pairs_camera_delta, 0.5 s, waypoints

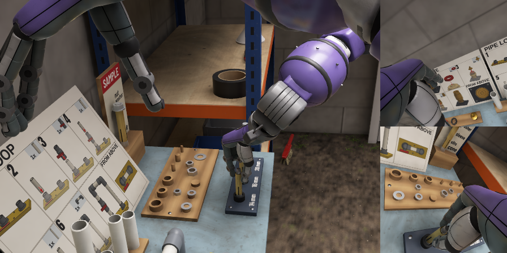R 107 105 939, 7 89 45, -62 -32 72, 11, tips 15 29 125, 15 65 127, 7 44 65, -10 43 57. L -91 -19 378, 7 89 45, 99 -10 3, 96, tips 15 12 123, 21 -106 124, 4 -106 125, -13 -107 122. Base. Camera 597, -7 -89 -45

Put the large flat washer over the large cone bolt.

R: position x=+0 y=+0 z=+0 grip=+61 thumb thumb_x=+0 thumb_y=-41 thumb_z=-2 index index_x=+0 index_y=+41 index_z=-3 middle middle_x=-1 middle_y=-1 middle_z=+10 ring ring_x=+0 ring_y=-3 ring_z=+9 | L: position x=+0 y=+0 z=+0
